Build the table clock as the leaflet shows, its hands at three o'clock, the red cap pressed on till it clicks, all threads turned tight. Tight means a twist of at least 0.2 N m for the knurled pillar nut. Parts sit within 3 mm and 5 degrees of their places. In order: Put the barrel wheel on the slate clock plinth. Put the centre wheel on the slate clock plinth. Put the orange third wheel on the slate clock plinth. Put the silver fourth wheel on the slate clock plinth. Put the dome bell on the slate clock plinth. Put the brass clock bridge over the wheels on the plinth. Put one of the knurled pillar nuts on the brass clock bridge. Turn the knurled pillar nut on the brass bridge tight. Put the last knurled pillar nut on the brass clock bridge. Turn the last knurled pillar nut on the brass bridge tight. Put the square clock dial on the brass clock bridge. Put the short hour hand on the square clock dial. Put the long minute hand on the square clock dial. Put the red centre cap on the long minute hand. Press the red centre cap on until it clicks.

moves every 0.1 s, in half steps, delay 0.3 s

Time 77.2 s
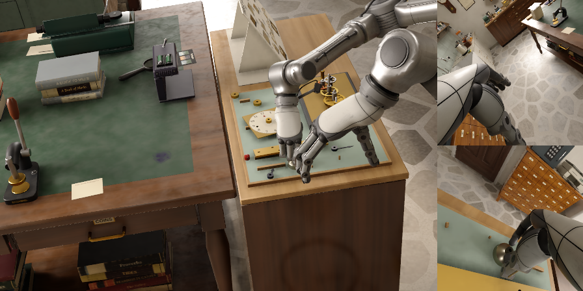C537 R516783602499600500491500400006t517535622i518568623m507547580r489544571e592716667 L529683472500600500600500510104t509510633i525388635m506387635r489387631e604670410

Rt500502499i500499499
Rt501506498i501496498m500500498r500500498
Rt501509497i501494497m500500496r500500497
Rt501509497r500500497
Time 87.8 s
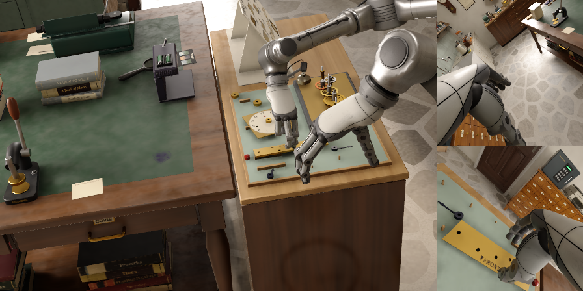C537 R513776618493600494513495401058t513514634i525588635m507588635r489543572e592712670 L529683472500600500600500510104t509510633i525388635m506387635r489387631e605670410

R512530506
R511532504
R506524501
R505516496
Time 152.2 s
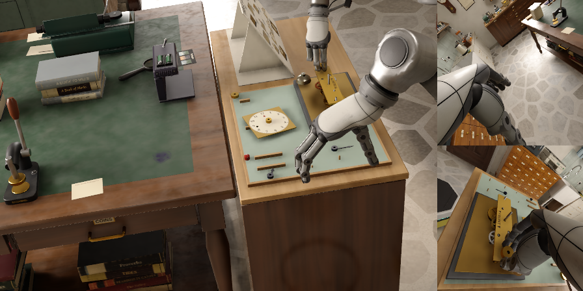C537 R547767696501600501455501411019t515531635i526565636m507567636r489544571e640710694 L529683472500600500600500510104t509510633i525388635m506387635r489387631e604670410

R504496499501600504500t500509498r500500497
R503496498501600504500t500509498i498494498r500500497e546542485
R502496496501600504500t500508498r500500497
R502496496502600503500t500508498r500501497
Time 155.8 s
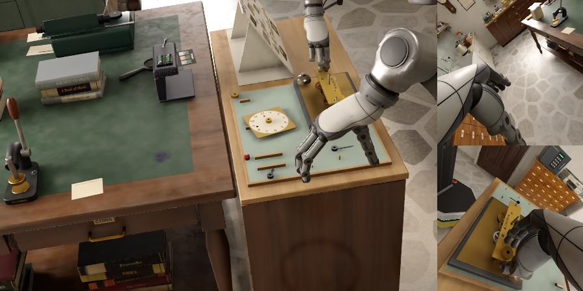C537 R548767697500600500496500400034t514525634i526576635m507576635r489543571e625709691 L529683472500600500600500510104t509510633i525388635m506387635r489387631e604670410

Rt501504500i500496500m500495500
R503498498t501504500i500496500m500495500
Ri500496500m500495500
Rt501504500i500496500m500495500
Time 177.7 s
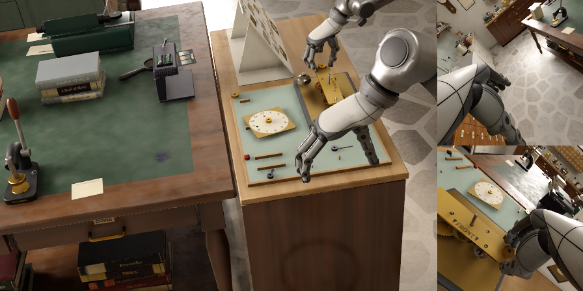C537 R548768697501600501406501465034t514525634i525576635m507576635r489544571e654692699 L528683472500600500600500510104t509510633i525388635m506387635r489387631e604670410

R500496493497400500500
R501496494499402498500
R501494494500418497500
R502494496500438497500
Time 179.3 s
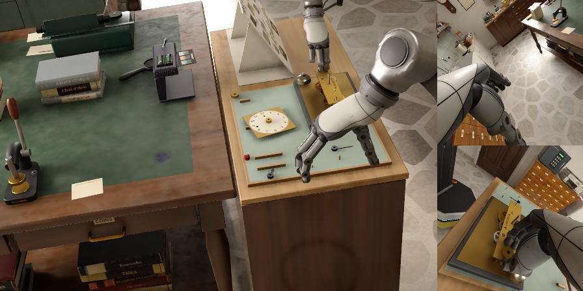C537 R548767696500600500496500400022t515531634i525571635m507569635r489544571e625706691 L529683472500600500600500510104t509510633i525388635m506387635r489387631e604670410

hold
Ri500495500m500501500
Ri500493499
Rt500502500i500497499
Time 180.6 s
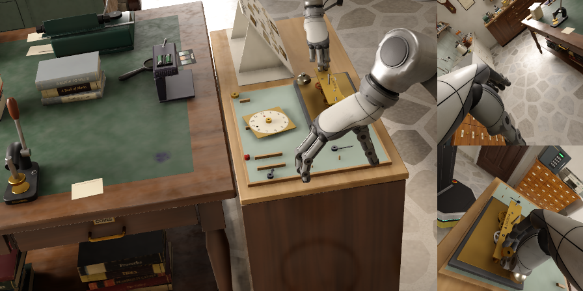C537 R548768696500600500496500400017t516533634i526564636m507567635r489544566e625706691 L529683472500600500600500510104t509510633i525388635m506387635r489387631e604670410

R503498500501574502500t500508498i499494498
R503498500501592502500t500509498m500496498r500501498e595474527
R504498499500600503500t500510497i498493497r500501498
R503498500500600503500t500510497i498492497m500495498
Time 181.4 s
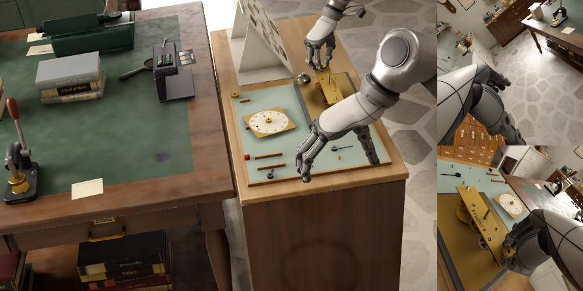C537 R548768697502600500410502455016t516534634i527565636m507567635r489546561e652693699 L529683472500600500600500510104t509510633i525388635m506387635r489387631e604670410

R504498499501588502500t500510497
R504498499501596502500t500510497
R503498498504600502500t500509498
R502498499503600500500t500509498
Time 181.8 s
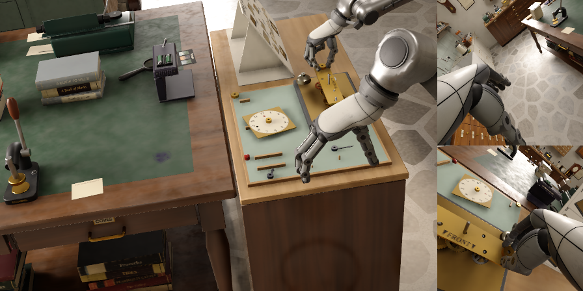C537 R548768696501600499401501516015t516534634i527564636m507568635r489547560e660705697 L529683472500600500600500510104t509510633i525388635m506387635r489387631e604670410

R503498500503598500500t500509498
R504498499502582499500t500510497
R503498498502558499500t500507498i498494499m500497499e444524482
R504496499502530499500t500502500i499498500m500499500
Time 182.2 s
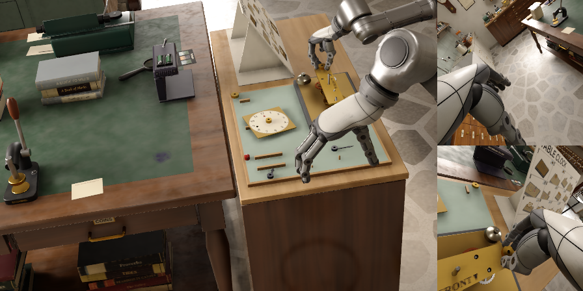C537 R547768696499600499439500579016t516534634i527564636m507567635r489547560e652724690 L528683472500600500600500510104t509510633i525388635m506387635r489387631e604670410

Rt500499500i500501500m500501500
R504496499
R504496499502494499500t500499499i500500499m500501499
R502496499500474500500t500499500i500500499m500501500
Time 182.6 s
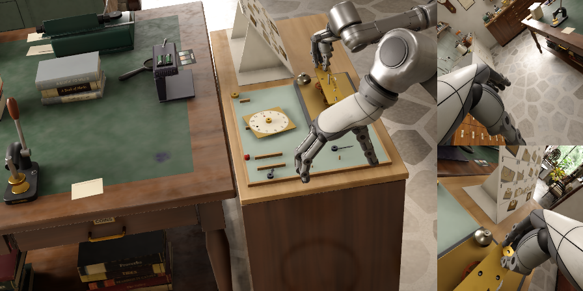C537 R547768696499600500463500593018t516533635i527566636m507568636r489547560e646727688 L528683472500600500600500510104t509510633i525388635m506387635r489387631e604670410

R502496499500450500500t499497500i500502499m500504500
R503496498500424500500t499494500i500509499m500507500r500499504
R504498499500406500500t499493500i499510500m500507500r500497507e559430533
R503496498498400501500t499496500i499507500m500504500r500497507
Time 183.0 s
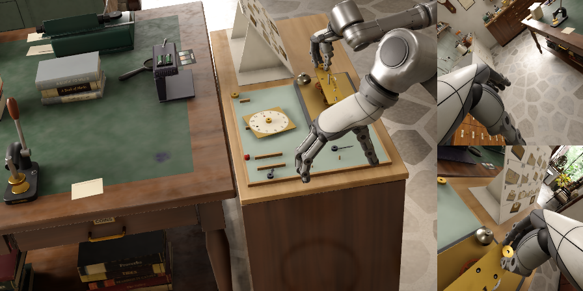C537 R548767697500600500446500584021t515531634i527567635m507570635r489547560e650724690 L528683472500600500600500510104t509510633i525388635m506387635r489387631e604670410

R502494499497400502500r500499506
R502496499497406502500i499500500r500500504
R502494499497414502500
R500494500500420503500e466426511
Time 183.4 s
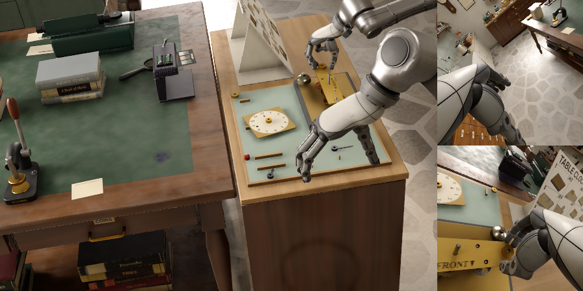C537 R548768696502600500403502526035t514525634i526577635m507576635r489543568e660706697 L529683472500600500600500510104t509510633i525388635m506387635r489387631e604670410

R500494503500424503500r500500501
R500494500498424501500e462540493
R500494497497414500500
R502494496497404500500
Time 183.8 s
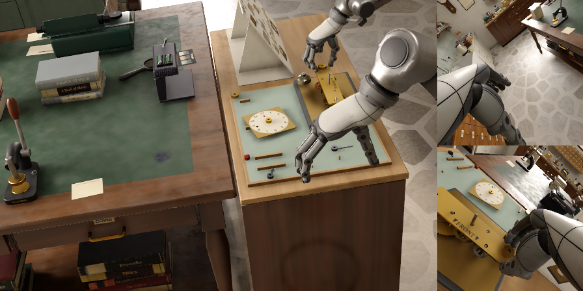C537 R548768697501600501406501465035t514525634i525576635m507576635r489544571e654691700 L528683472500600500600500510104t509510633i525388635m506387635r489387631e604670410

R499494496497398500500
R498496494497402500500
R498494494499418498500
R502494496500438500500
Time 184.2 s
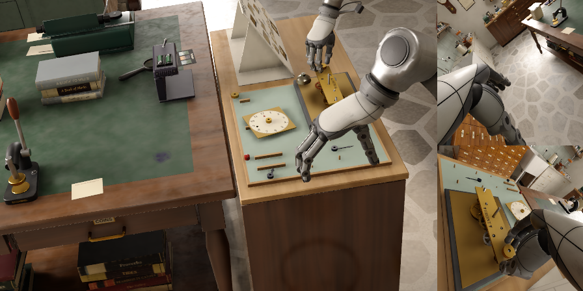C537 R548768697500600501451501413035t514525634i525576635m507576635r489544571e639703696 L529683473500600500600500510104t509510633i525388635m506387635r489387631e604670410

R503494498500466500500
hold
hold
hold
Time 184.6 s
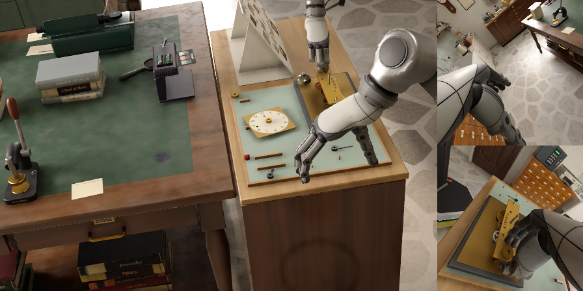C537 R548767697500600500495500400035t514525634i525576635m507576635r489544571e625706692 L528683472500600500600500510104t509510633i525388635m506387635r489387631e604670410

R500498497t500502500m500499500
Rt501505500i500496500m500495500
Rt501505500
R503498498t501505500i500496500m500495500
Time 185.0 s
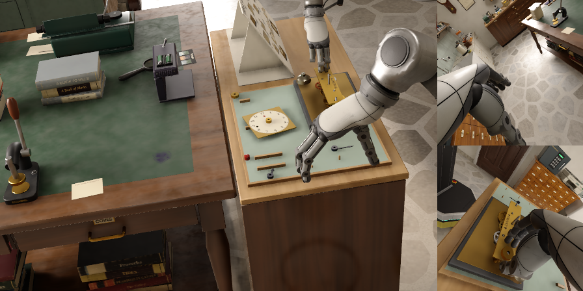C537 R548767696500600500496500400034t514525634i525576635m507576635r489544571e625706691 L529683472500600500600500510104t509510633i525388635m506387635r489387631e604670410

Rt501504500i500496500m500495500
Rt500501500i500496500m500495500
Rt500499500i500496500m500495500
Ri500496500m500495500
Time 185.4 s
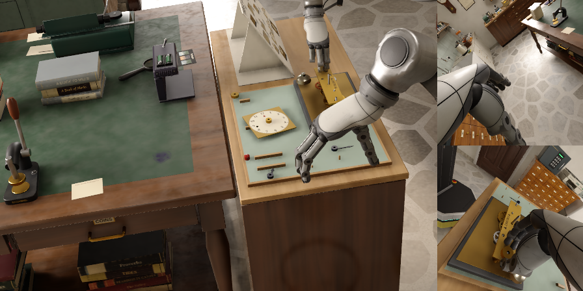C537 R548767696500600500496500400023t515531634i525571635m507570635r489544571e625706691 L529683472500600500600500510104t509510633i525388635m506387635r489387631e604670410

Ri500496500m499500500
Ri500496501m500501500
Ri500496500
Rt500502500i500499500m500499500
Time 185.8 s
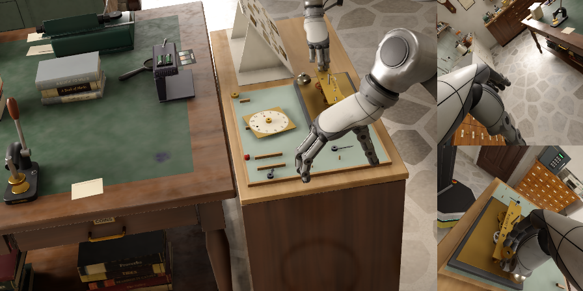C537 R548767696500600500496500400020t515529634i525566635m507566636r489544571e625706691 L529683472500600500600500510104t509510633i525388635m506387635r489387631e604670410

Rt501506499i500498499m500496499r500500499
Rt501507499r500500497
Ri499497499
Rt500507498m500496498r500500497
R502498499t500508498i499496498r500500497
Rt500508498r500500497
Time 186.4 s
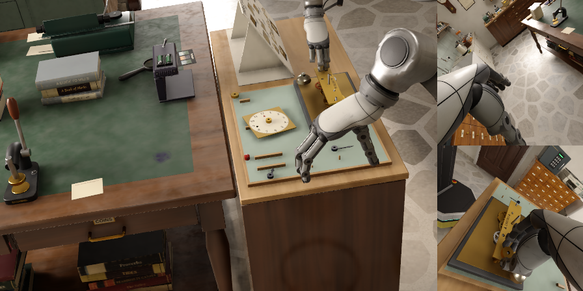C537 R548767696500600500496500400018t515531634i526565636m507566636r489544569e625706691 L529683472500600500600500510104t509510633i525388635m506387635r489387631e604670410

R503500498500502500500t500508498r500500497
R503500498500522500500t500508498m499495498r500501497
R502498499500548500500t500508498r500501497
R503498500500574500500t500509498i499496499r500501497
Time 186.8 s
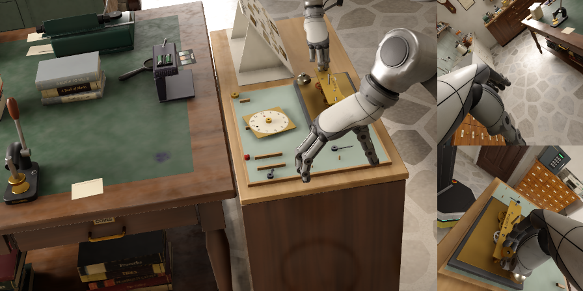C537 R548768696500600500496500400017t515532634i525565635m507566635r489544566e625706691 L529683472500600500600500510104t509510633i525388635m506387635r489387631e604670410

R503498500501592502500t500510497i499495499m500494498e593472528
R503498500501600502500t500510497r500501498
R504498502501600502500t500510497i499494498
R504498502500590503500t500509497r500501499
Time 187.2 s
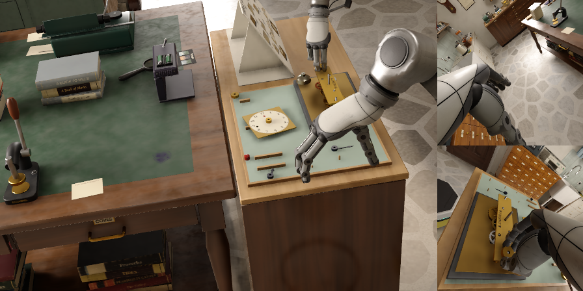C537 R548768696501600500455501411017t516532634i525565635m506566635r489545562e640703696 L529683472500600500600500510104t509510633i525388635m506387635r489387631e604670410

R504500499500582503500t500509498e543460508
R504500495500578503500t500509498e545530497
R505500496500582503500t500509498e545594484
R504500499502588503500t500509498
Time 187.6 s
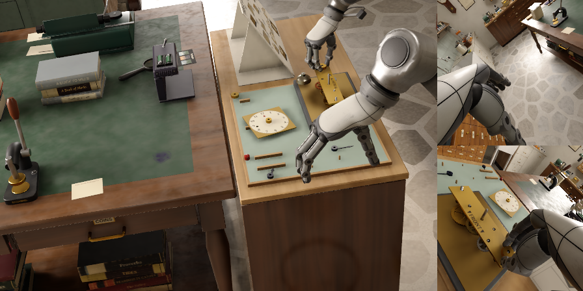C537 R547768697502600500407502462017t516533634i526566635m507567636r489546560e654692700 L529683472500600500600500510104t509510633i525388635m506387635r489387631e604670410

R503498500504594502500t499508498m499492497
R503498498501600502500t499508498
R504500499501602502500t499508498
R504500499502596499500t499508498
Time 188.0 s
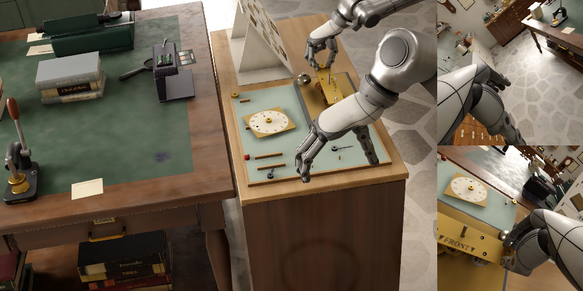C537 R547768696501600500403501525016t516533634i526565635m507567636r489546560e660712695 L529683472500600500600500510104t509510633i525388635m506387635r489387631e604670410

R503498498502580499500t499508498e431548471
R503498498502558499500t499506498i499496499m500495498e444522484
R504496499502532499500t500502500i500499500m500498500
Rt500499500i500501500m500501500
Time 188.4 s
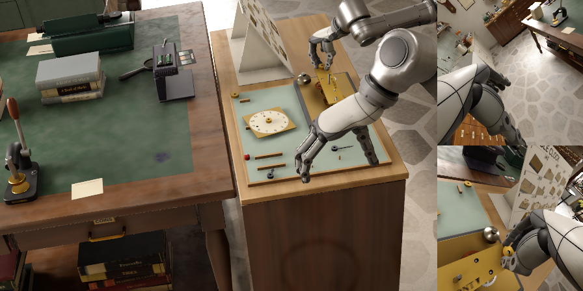C537 R547768696499600499445500583016t516533634i526565635m506567636r489546560e649727688 L528683472500600500600500510104t509510633i525388635m506387635r489387631e604670410

R506496498
R504496499500494497500i500501500m500501500
R502496499502474499500t500499500i500501500m500501500
R502496499500450500500t499497500i500503500m500503500
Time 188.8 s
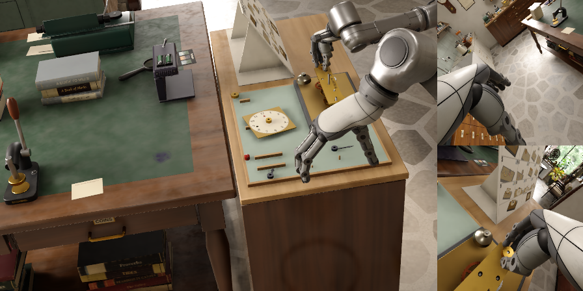C537 R547768697499600500463500593019t515532634i526566635m506568636r489546560e646728687 L529683472500600500600500510104t509510633i525388635m506387635r489387631e604670410

R504496499498426501500t499492500i499509500m500508500r500499504
R504498499498408501500i500508500r500499506e561432532
R503496498498400501500t499497500m500504499r500499506
R502496499500400503500r500499506
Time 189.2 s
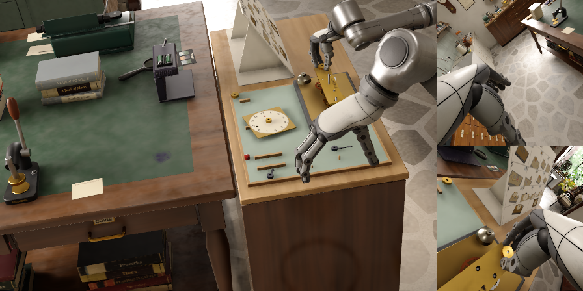C537 R548767696501600500439500579024t515530634i526569636m506570636r489546560e653722691 L528683472500600500600500510104t509510633i525388635m506387635r489387631e604670410

R502496499500406503500r500499505
R502496499498412501500r500499504
R501494502497418502500e460422513
R500492503497422502500
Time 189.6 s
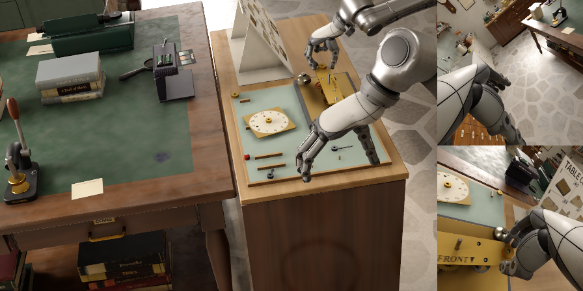C537 R548768696501600501402501517035t514525634i526576636m506576635r489544568e660701698 L529683472500600500600500510104t509510633i525388635m506387635r489387631e604670410

R500494500498422501500
R503494498500412500500i499497499
R502494496497402500500i500499500
R501496494497400500500
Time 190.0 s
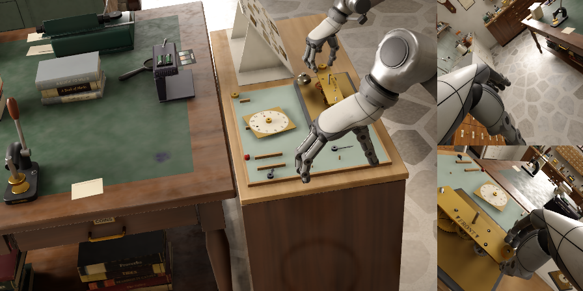C537 R548768697500600501410501457035t514525634i526577636m506576635r489544571e652694699 L528683472500600500600500510104t509510633i525388635m506387635r489387631e604670410

R499496496499404498500
R499494496499420498500
R501494494499440498500
R503496498500468497500
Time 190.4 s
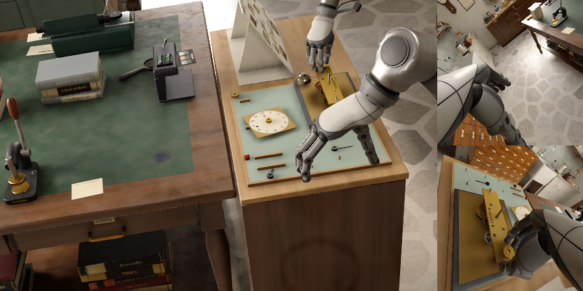C537 R548768697499600500461500408034t514525634i526576636m506576635r489544571e634704694 L528683472500600500600500510104t509510633i525388635m506387635r489387631e604670410

R503496498
hold
hold
Rt500502500i500497500m500499500
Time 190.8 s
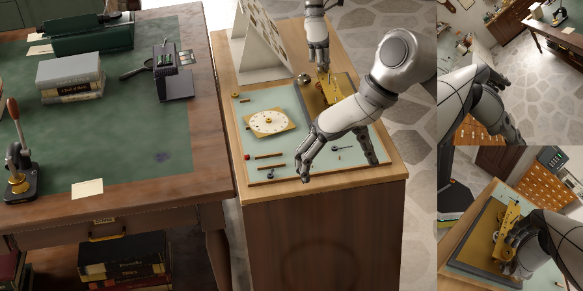C537 R548767697500600499496499400034t514525634i526576636m506576635r489544571e625706691 L528683472500600500600500510104t509510633i525388635m506387635r489387631e605670410

Rt501505500i500494500m500496500
hold
Rt501504500i500494500m500496500
Rt501504500i500494500m501496500
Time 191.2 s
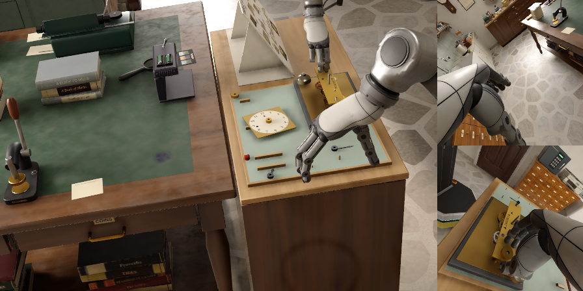C537 R548767696500600500496500400032t515526634i526574636m506575635r489544571e624706691 L529683472500600500600500510104t509510633i525388635m506387635r489387631e604670410

Ri500494500m501496500
Rt500499500i500494500m500496500
Ri499499499m500495500
hold
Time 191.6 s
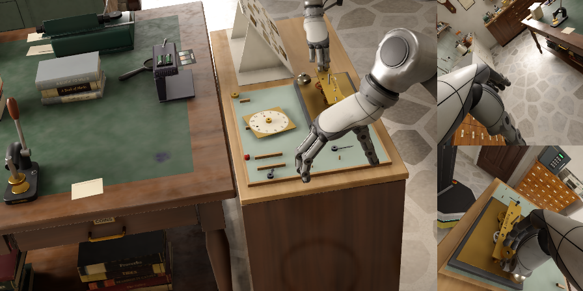C537 R548767696500600500496500400021t515531634i526567636m507570635r489544571e624706691 L529683472500600500600500510104t509510633i525388635m506387635r489387631e604670410

Rm500495500
Rt500505499i500495499m500499499
Rt501509498i499493499m499497498r500500497
Rt501510498i499493499
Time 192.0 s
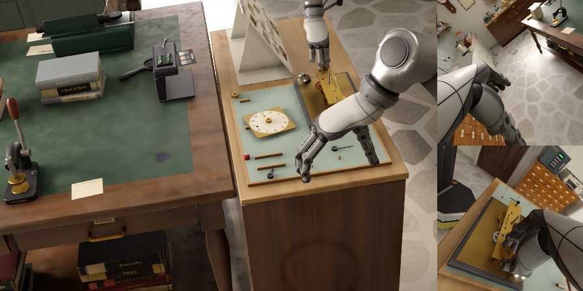C537 R548767696500600500496500400020t515530634i525566635m507565636r489544571e624706691 L529683472500600500600500510104t509510633i525388635m506387635r489387631e604670410

Rt500507499r500500497
R503498500t500507499m500497499r500500497
R503500500t500507498i499493498r500500497
R503500500501504502500t500508498r500500497
R504500499501526502500t500509497i499492497m500496498r500501497
